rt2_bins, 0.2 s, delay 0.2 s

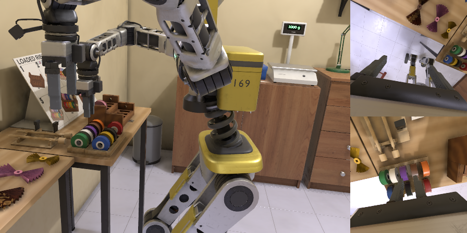R 393 -142 109, 0 -1 -100, -18 -98 1, 26. L 363 233 268, 0 0 -100, 0 -100 0, 110. Base. Camera 160 914 458, -6 -95 -31, -100 4 6

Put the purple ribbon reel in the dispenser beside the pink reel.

0 128 130 126 128 128 128 196 128 128 128 128 128 128 0 128 128 128
